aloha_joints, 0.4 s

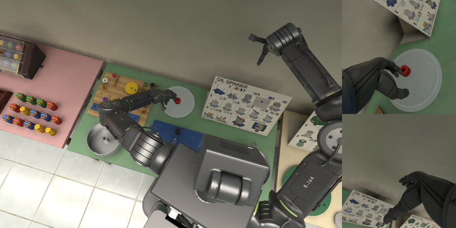R joints 134 4 -116 69 106 -69 61, 587 35 1419, 0 0 -100, 100 0 0, 81, tips 13 -10 103, 18 89 104, 3 90 105, -11 90 102, -24 88 86. L joints 15 59 -50 84 62 -22 -5, 458 346 871, 1 -1 -100, -92 40 -1, 40, tips 13 -13 104, 20 -66 106, 6 -66 105, -9 -34 55, -18 -32 50. Torso joints 916. Base. Camera -22 98 2055, 32 16 -93, 51 -86 3
[0.269, 1.024, -0.876, 1.472, 1.078, -0.378, -0.084, 0.50, 0.013, -0.013, 0.104, 0.020, -0.066, 0.106, 0.006, -0.066, 0.105, -0.009, -0.034, 0.055, -0.018, -0.032, 0.050, 2.331, 0.069, -2.027, 1.209, 1.849, -1.200, 1.062, 1.00, 0.013, -0.010, 0.103, 0.018, 0.089, 0.104, 0.003, 0.090, 0.105, -0.011, 0.090, 0.102, -0.024, 0.088, 0.086, 0.916, 0.000, 0.000, 0.000]

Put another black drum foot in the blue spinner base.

[0.273, 1.020, -0.877, 1.467, 1.080, -0.381, -0.087, 0.50, 0.013, -0.013, 0.104, 0.020, -0.066, 0.106, 0.006, -0.065, 0.105, -0.009, -0.034, 0.055, -0.018, -0.032, 0.050, 2.326, 0.068, -2.028, 1.203, 1.849, -1.199, 1.057, 1.00, 0.013, -0.010, 0.103, 0.018, 0.089, 0.104, 0.003, 0.090, 0.105, -0.011, 0.090, 0.102, -0.024, 0.088, 0.086, 0.916, 0.000, 0.000, 0.000]
